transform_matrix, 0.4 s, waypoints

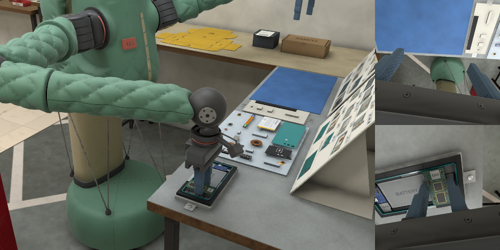R 793 -448 33, 0 0 -100, 17 -99 0, 32. L 694 315 317, 0 0 -100, 0 -100 0, 110. Camera 1212 -1103 600, -52 72 -46, 80 60 3
right matrix: 0.986 0.169 0.002 0.793 0.169 -0.986 0.001 -0.448 0.002 -0.001 -1.000 0.033; gripper: 0.032
left matrix: 1.000 0.000 -0.002 0.694 0.000 -1.000 0.002 0.315 -0.002 -0.002 -1.000 0.317; gripper: 0.110

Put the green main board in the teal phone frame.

right matrix: 0.987 0.161 -0.008 0.793 0.161 -0.987 0.001 -0.448 -0.007 -0.002 -1.000 0.030; gripper: 0.030
left matrix: 1.000 0.001 -0.003 0.694 0.001 -1.000 0.001 0.315 -0.003 -0.001 -1.000 0.317
